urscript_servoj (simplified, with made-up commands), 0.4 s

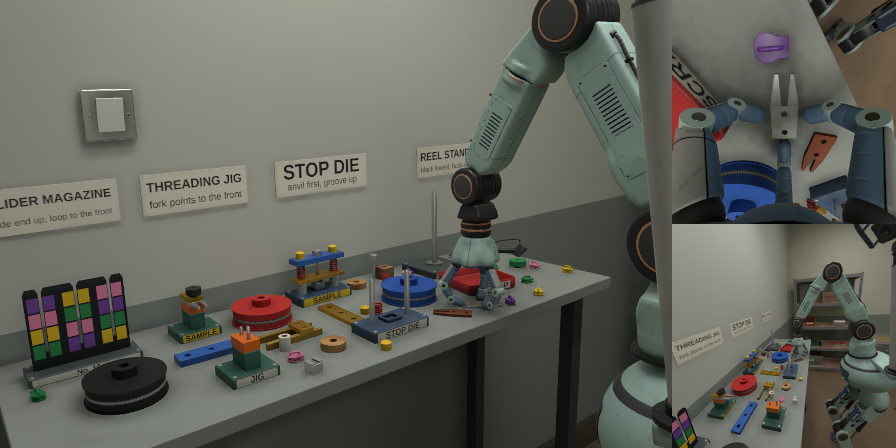R joints 10 15 127 3 30 -115, 351 -63 2, 0 0 -100, -22 97 0, 45, tips 0 -31 133, 26 15 132, -27 15 133. Torso joints 259. Base. Camera -243 922 414, 70 -69 -20, -71 -70 -4
servoj([0.1695, 0.2603, 2.2162, 0.0508, 0.5206, -2.0093])
rq_move(174)
set_thumb([0.000, -0.031, 0.133])
set_index([0.026, 0.015, 0.132])
set_middle([-0.027, 0.015, 0.133])
set_torso([0.259])
set_base([0.000, 0.000, 0.0000])

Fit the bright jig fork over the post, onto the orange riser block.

servoj([0.1690, 0.2746, 2.2173, 0.0521, 0.5045, -2.0109])
rq_move(183)
set_thumb([0.000, -0.029, 0.132])
set_index([0.023, 0.013, 0.131])
set_middle([-0.023, 0.013, 0.131])
